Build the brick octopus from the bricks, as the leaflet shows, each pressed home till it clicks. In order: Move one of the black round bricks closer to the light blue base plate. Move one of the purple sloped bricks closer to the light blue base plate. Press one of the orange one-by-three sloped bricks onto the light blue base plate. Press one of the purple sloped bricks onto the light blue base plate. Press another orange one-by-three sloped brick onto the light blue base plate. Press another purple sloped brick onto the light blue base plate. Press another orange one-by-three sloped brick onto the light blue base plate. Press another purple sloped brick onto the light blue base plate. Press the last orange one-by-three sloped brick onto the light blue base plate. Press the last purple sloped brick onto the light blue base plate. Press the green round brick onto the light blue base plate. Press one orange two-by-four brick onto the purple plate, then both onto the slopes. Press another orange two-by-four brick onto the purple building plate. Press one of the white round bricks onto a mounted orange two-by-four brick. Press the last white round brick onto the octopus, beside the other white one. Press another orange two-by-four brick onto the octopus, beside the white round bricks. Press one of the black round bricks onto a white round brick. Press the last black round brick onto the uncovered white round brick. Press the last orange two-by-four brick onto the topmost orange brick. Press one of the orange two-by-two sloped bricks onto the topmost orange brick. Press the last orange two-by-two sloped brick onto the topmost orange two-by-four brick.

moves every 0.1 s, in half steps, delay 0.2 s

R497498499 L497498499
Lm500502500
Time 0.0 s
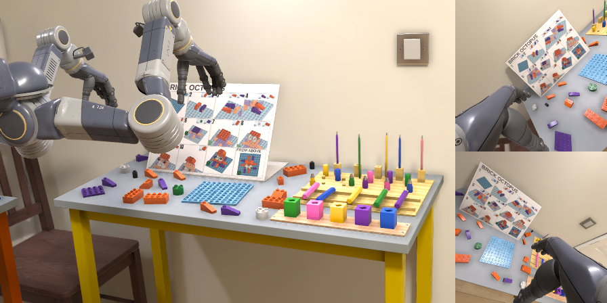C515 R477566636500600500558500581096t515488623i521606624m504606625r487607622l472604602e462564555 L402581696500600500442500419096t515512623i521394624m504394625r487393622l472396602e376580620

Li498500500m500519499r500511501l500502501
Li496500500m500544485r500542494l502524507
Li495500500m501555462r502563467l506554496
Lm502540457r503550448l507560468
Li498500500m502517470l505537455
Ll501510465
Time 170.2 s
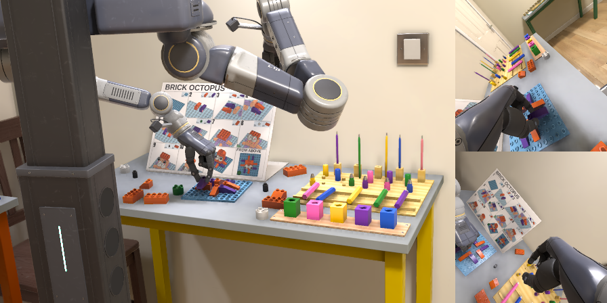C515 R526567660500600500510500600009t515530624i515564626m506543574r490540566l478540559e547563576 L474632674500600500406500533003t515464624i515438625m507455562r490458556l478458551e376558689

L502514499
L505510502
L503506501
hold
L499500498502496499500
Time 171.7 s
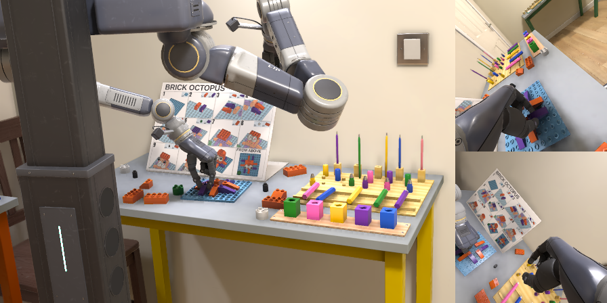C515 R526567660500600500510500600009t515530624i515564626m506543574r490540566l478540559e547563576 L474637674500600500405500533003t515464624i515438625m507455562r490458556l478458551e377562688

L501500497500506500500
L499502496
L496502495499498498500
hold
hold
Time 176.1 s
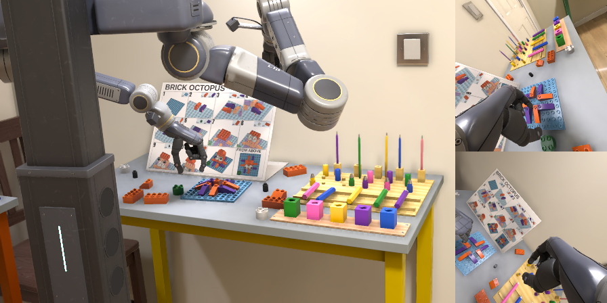C515 R526567660500600500510500600009t515530624i515564626m506543574r490540566l478540559e547563576 L465625677500600500400500491028t515482625i515424625m506456574r490460566l479460559e366551691

L476500505500466500500e480530486
L474500506500466500500
L474502506500466500500
L479504506502472499500
L481508505502478499500
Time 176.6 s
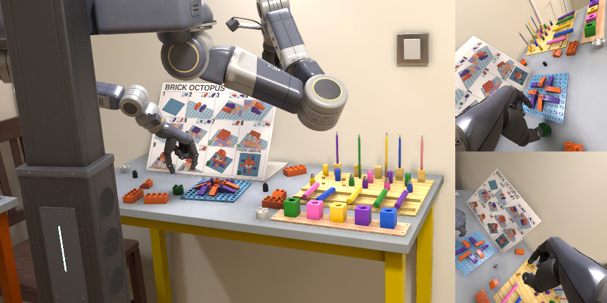C515 R526567660500600500510500600009t515530624i515564626m506543574r490540566l478540559e547563576 L459625679500600500409500458028t515483625i515424625m506456574r490460566l479461560e359561686

L486514501500484500500
L491516499501490502500
L494510500
L497504499
hold
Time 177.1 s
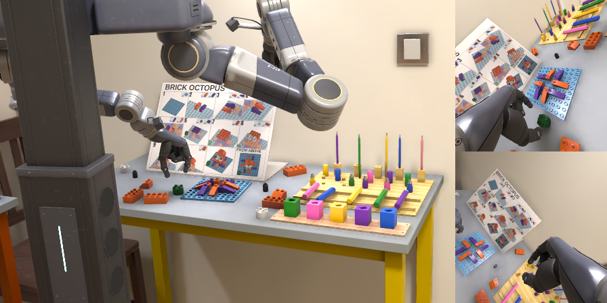C515 R526567660500600500510500600009t515530624i515564626m506543574r490540566l478540559e547563576 L455628680500600500419500441028t515483625i515424625m506456574r490460566l479461560e357568682

hold
L497512499500502500500e501498502
L497526497499506498500e499502498
L499532496
L499530498500502500500
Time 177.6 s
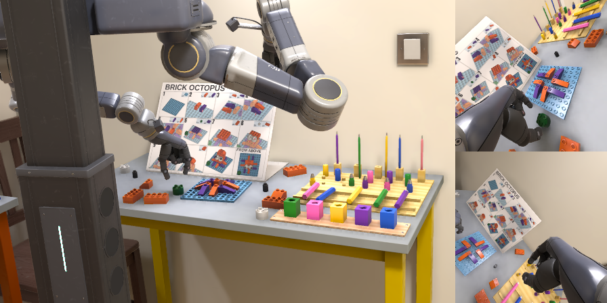C515 R526567660500600500510500600009t515530624i515564626m506543574r490540566l478540559e547563576 L455630680500600500419500441028t515483625i515424625m506456574r490460566l479461560e357568682

L497528497
L497524497
L497518499
L497512499
hold
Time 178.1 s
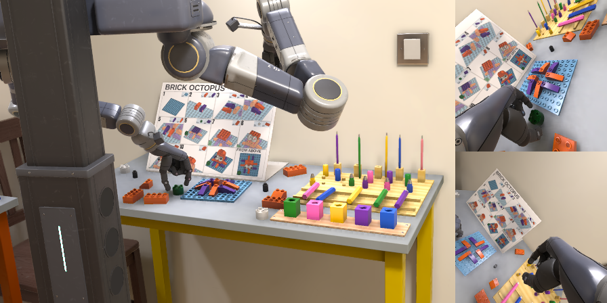C515 R526567660500600500510500600009t515530624i515564626m506543574r490540566l478540559e547563576 L455637680500600500418500443028t515483625i515424625m506456574r490460566l479461560e356572680

hold
Lt500495500i500504500
Lt500494500i500505500
Li500505500
Lt500495500i500505500
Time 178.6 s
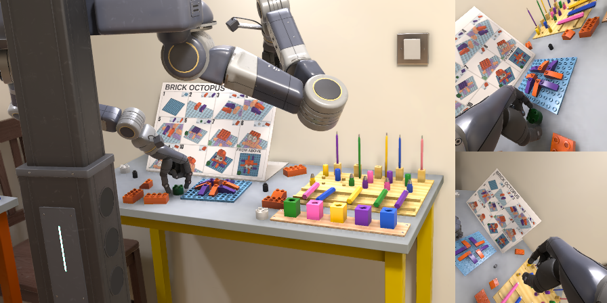C515 R526567660500600500510500600009t515530624i515564626m506543574r490540566l478540559e547563576 L455640680500600500418500443025t515480625i515425626m506456574r490460566l479461560e356572680

Lt500495500i500505500
L499500498t500495500i500505500
Lt500499500i500502500
Lt501493498i501508498r500500499l500499499
Lt501486496i501514496m500500497r500500497l501500497
Lt502482495i502517495l501500497
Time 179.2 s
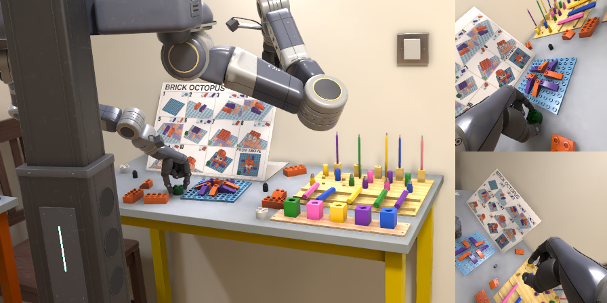C515 R526567660500600500510500600009t515530624i515564626m506543574r490540566l478540559e547563576 L455640680500600500418500443016t515475625i515431626m506456574r490460566l479461560e357573680

Lm501500497r500500497l501499497
Li502517495m500500497r500500497l501500497
Li502517495m500500497r500500497l500500498
Lt501482495m500500497r500500497l500500498
hold
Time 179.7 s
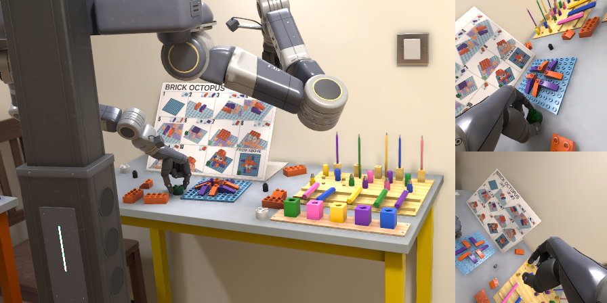C515 R526567660500600500510500600009t515530624i515564626m506543574r490540566l478540559e547563576 L455640680500600500418500443014t515473624i515432625m506456569r490460561l479461555e357573680

L497498499m500500497r500499497l500499498
L497492499
L498484501m500500497l500499498
L498478501m500499498r499499499
L499472498
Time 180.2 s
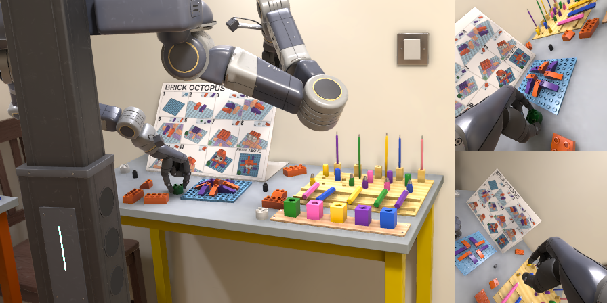C515 R526567660500600500510500600009t515530624i515564626m506543574r490540566l478540559e547563576 L455639680500600500418500443014t515473624i515432625m506456565r491459557l479460552e356572680

L499466498e501478513
L497462499500502500500m500499499r500499499l500499499
L499456496500506500500
L500448496500510500500
L502450495500520500500
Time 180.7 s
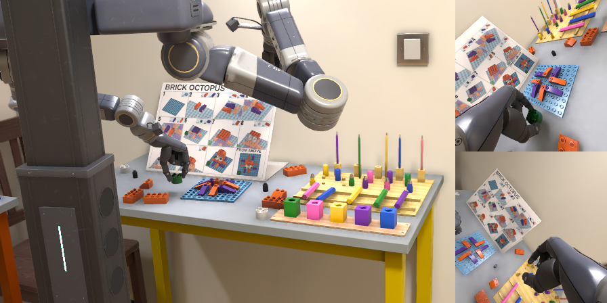C515 R526567660500600500510500600009t515530624i515564626m506543574r490540566l478540559e547563576 L455630680500600500417500444015t515473624i515432625m506455563r490458556l478459551e356568682

L503460492500532500500e497442520
L505472492500536500500e499440520
L505480490500536500500e502446516
L505488490499536498500
L503492492497538499500
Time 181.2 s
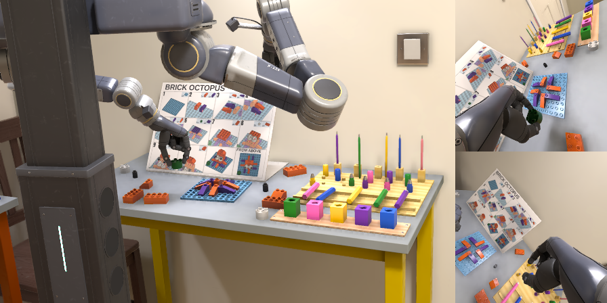C515 R526567660500600500510500600009t515530624i515564626m506543574r490540566l478540559e546563576 L456620679500600501407500464015t515473624i515432625m506455562r490458556l478458551e356555687

L503492492498538501500
L503494492500536500500
L505496490500536500500
L503496490500538500500
L503496490499538498500
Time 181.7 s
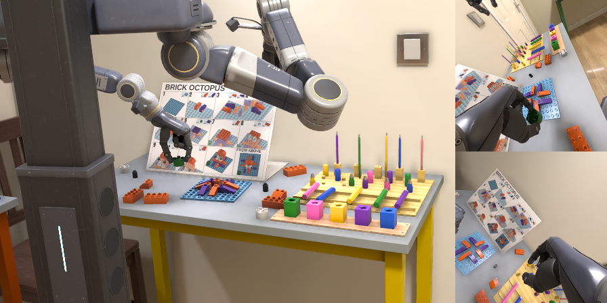C515 R526567660500600500510500600009t515530624i515564626m506543574r490540566l478540559e546563576 L458617676500600500400500502015t515473624i515432625m506455562r490458556l478458551e358542690

L503498490499538498500
L503500490500538500500
L503500492500538500500
L503502492500538500500e520520501
L505504490500538500500
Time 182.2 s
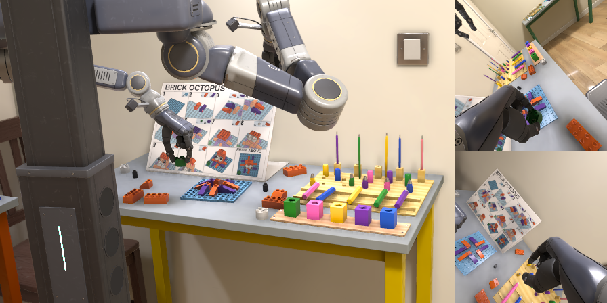C515 R526567660500600500510500600009t515530624i515564626m506543574r490540566l478540559e546563576 L459617674500600500407500537015t515473624i515432625m506455562r490458556l478458551e361546691

L505504490502536499500
L503504490502536499500
L503508492500538500500
L503510492500538500500
L503516490500536500500e539510500
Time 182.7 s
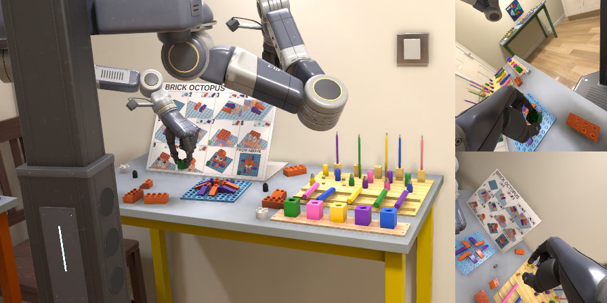C515 R526567660500600500510500600009t515530624i515564626m506543574r490540566l478540559e547563576 L461618672500600500426500567015t515473624i515432625m506455562r490458556l478458551e367551691

L505522490500536500500e542510499
L503532490500532500500e539516496
L502538493500524500500
L499536496500514500500
L499530498502506499500
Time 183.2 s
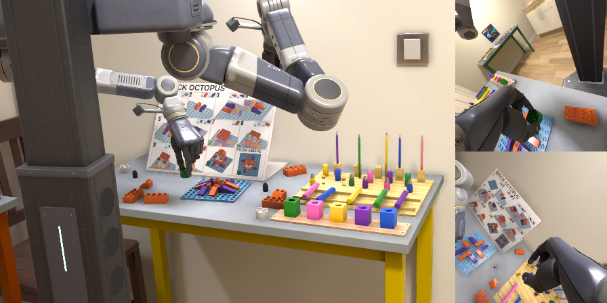C515 R526567660500600500510500600009t515530624i515564626m506543574r490540566l478540559e547563576 L462624670500600500450500587015t515473624i515432625m506455562r490458556l478458551e378556690

L497518499
L497504499500500500500
hold
hold
L496506500
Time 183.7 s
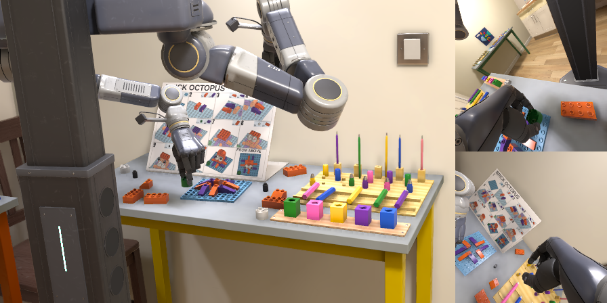C515 R526567660500600500510500600009t515530624i515564626m506543574r490540566l478540559e547563576 L463630670500600500456500590015t515473624i515432625m506455562r490458556l478458551e381560689

L494512500
L496514500
L497514499
L497514499t500483495r500499500
L497514499
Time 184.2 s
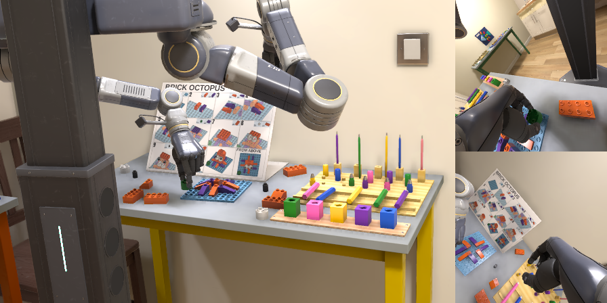C515 R526567660500600500510500600009t515530624i515564626m506543574r490540566l478540559e547563576 L462633670500600500456500590015t515473624i515432625m506455562r490458556l478458551e381561688

L497512499
L497510499e504500500
L499508498
hold
L499500498500496500500
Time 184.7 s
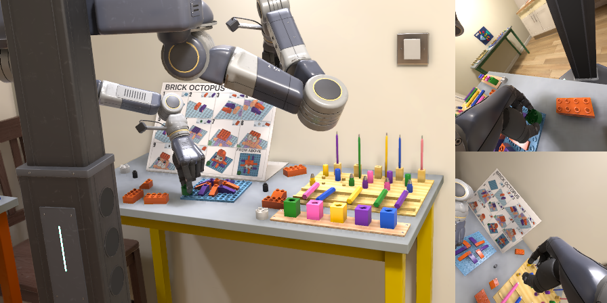C515 R526567660500600500510500600009t515530624i515564626m506543574r490540566l478540559e547563576 L462637670500600500456500590015t513473624i515432625m506455562r490457556l478458551e381563688

L499500496500494500500
L497500497502500499500
L495500498502506499500
L496498500500508500500
L496500501t503483495
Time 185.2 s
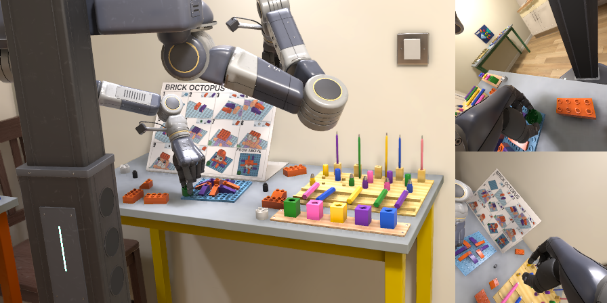C515 R526567660500600500510500600009t515530624i515564626m506543574r490540566l478540559e547563576 L462637670500600500455500589015t513473624i515432625m506455562r490457556l478458551e381563688

L497500503500498500500
L499500503500492500500
L500500500499492498500
L501500497499498498500
L500500496500506500500
